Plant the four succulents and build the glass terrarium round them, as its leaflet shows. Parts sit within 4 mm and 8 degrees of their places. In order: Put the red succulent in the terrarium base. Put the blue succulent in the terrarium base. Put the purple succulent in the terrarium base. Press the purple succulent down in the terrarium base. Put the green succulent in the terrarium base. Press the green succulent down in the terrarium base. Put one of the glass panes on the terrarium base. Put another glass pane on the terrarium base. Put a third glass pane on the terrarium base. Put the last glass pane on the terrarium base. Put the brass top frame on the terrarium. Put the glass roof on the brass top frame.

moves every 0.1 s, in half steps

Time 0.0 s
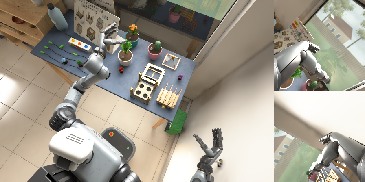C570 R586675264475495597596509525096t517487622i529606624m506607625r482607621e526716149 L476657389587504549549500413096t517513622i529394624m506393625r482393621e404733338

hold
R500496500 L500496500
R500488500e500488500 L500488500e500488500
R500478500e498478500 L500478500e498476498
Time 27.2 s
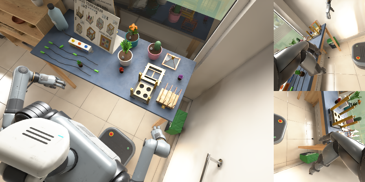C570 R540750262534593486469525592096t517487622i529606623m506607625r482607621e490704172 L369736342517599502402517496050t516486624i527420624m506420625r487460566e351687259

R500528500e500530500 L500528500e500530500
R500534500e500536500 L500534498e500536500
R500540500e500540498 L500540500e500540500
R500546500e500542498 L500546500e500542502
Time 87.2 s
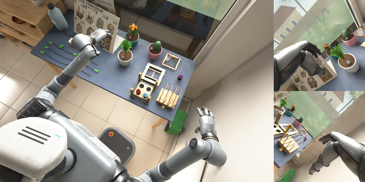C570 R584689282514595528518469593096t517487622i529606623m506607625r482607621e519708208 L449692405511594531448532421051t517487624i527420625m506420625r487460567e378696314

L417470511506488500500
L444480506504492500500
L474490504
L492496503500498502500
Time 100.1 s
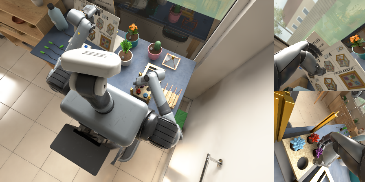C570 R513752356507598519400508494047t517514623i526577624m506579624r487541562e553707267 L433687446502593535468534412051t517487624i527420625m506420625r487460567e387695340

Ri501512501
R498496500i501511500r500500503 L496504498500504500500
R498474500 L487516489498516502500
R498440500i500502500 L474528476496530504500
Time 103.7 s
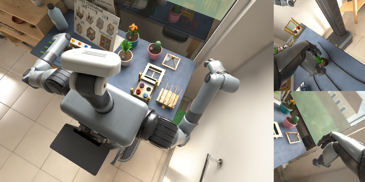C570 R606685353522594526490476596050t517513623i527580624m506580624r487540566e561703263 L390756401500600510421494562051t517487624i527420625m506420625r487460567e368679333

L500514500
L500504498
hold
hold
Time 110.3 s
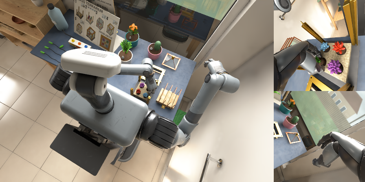C570 R606686353522594526490476596050t517513623i527580624m506580624r487540566e561703263 L527753348506600508462495592028t516480624i525435624m506435625r486457556e432698359

Lt500502500i500497500m500497500
Lt500504500i501491500m500492500r500501502
L500500500t501510499i502484500m500487500r500501505
Lt501508500i502481500m500488500r500501505
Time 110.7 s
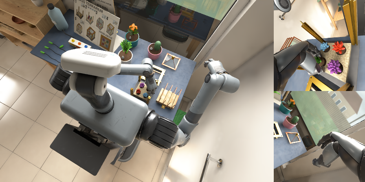C570 R606686353522594526490476596050t517513623i527580624m506580624r487540566e561703263 L527753348506600508462495592039t516484624i526430624m506428625r487458558e432698359

Lt500504500i502483500r500501505
Lt500499500i501487500r500501505
L500492500r500501504
L500468498r500501504
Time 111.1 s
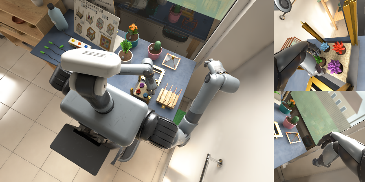C570 R606686353522594526490476596050t517513623i527580624m506580624r487540566e561703263 L527752348505600508462495592055t517487623i527413624m506420625r487459564e432698359

L500434500i500503501
L502400500500498502500i499508501
L510380495496492504500e517484517
L527378488489478509500i499505500
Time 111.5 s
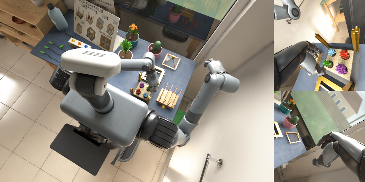C570 R606685353522594526490476596050t517513623i527580624m506580624r487540566e561703263 L528733348504600508460495591052t517487623i527418625m506420625r487460567e433695362

L547396481481462513500
L565430476471448518500
L572464473463440518500i500501500
L570492473463438514500e531504484
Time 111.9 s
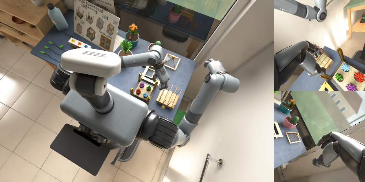C570 R606686353522594526490476596050t517513623i527580624m506580624r487540566e561703262 L540717343493599487431505572051t517487623i527419625m506420625r487460567e444694361

L559512478467444510500e506498502
L541526485474458506500e494500504
L524528492484472501500e492508495
L510518495
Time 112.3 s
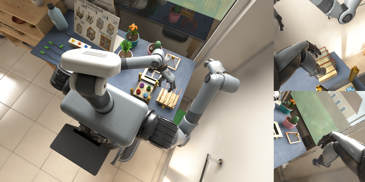C570 R606686353522594526490476596050t517513623i527580624m506580624r487540566e561703263 L550720338494594465411511545050t517487623i527420625m506420625r487460567e445694360

hold
hold
hold
hold
L500502500t500496500i500505500m500505500
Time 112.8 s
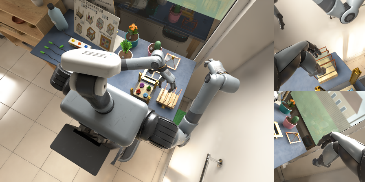C570 R606686353522594526490476596050t517513623i527580624m506580624r487540566e561703263 L550721338495593465411512544050t517487623i527420625m506420625r487460567e445695360

L502504500t500495500
L502504500i499505500m500506500
L502504500t500496500i499506500m500506500
Lt500496500i499506500m500506500
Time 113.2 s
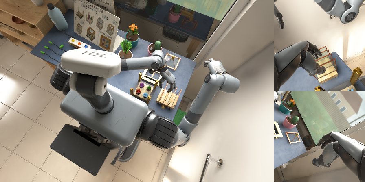C570 R606686353522594526490476596050t517513623i527580624m506580624r487540566e561703263 L550722338495593465411512544039t517482623i526426625m506426625r487460567e445695360

L500504500i499506500m500506500
L500510500t500496500i499506500m500506500
L500518498t500496500i499506500m500506500
L502530498t500496500i499506500m500506500
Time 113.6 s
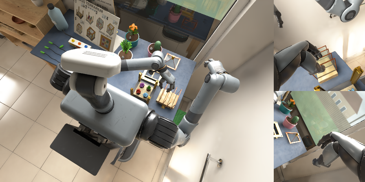C570 R606686353522594526490476596050t517513623i527580624m506580624r487540566e561703263 L550724338495593465411512544028t517478623i525434625m506434625r487460567e445695359

L502540500t500496500i499506500m500506500e498498502
L500536502t500496500i499506500m500506500e497492510
L500524504t500496500i499506500m500506500e497492510
L500512500t500495500i499507499m500506499e498496506
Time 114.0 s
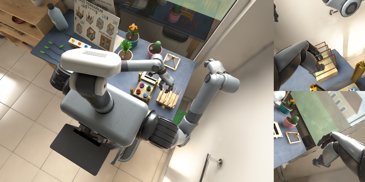C570 R606686353522594526490476596050t517513623i527580624m506580624r487540566e561703262 L551731338495593465411512544016t517473624i525441625m506441625r487460567e445694360

Lt500495500i499507499m500506499
Lt500495500i499506500m500506500
Lt500495500
Lt500495500i500502500
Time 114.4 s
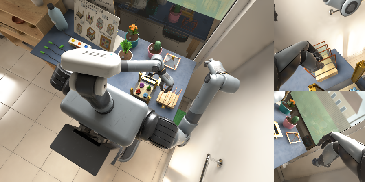C570 R606686353522594526490476596050t517513623i527580624m506580624r487540566e561703262 L551732337495593465411512544004t517468624i524447625m506448625r487460567e445694361

Lt500495500
Lt500499500i500502500
Lt501490497i499507498m500506497r500500499
Lt502480492i499513495m500511494r500500497
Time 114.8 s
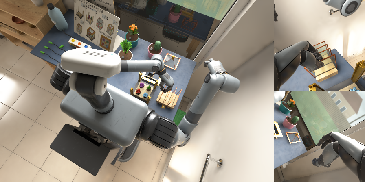C570 R606686353522594526490476596050t517513623i527580624m506580624r487540566e561703262 L551732338495593465411512544000t517465624i524448625m506449625r487460567e444694361

Lt503473488i499516493m500514492
L500496500r500500497
L500476500t503473488i499516493m500513492r500500497
L500452500r500500497
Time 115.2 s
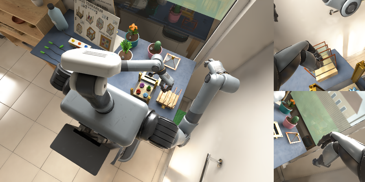C570 R606686353522594526490476596050t517513623i527580624m506580624r487540566e561703262 L551730338495593465411512544000t517463623i524450625m506450624r487460563e444694361

L498424500r500500497
L496404500
L490394499r500500497
L482394499
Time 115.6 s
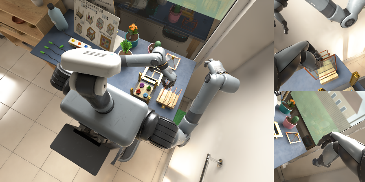C570 R606686353522594526490476596050t517513623i527580624m506580624r487540566e561703262 L550711338496594465411512544000t517463623i524450625m506450624r487460560e445690365

L470396500
L460402499r500499498
L448424499
L440450500498500498500
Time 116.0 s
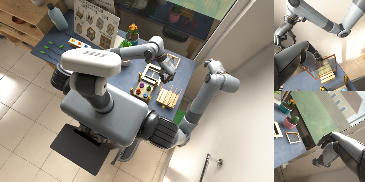C570 R606686353522594526490475596050t517513623i527580624m506580624r487540566e561703262 L543693338496594465411512544000t517463623i524450625m506450624r487459557e442686370

L446484502m500513493r500498499
L460506501
L478510499
hold
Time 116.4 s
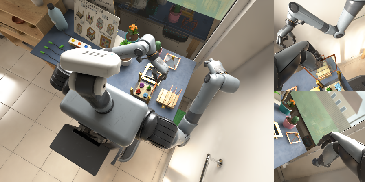C570 R606685353522594526490476596050t517513623i527580624m506580624r487540566e561703263 L532690338497593465411513543000t517463623i524450625m506450624r486457556e434688370

L502500500500502502500
hold
L500500500
L498500500
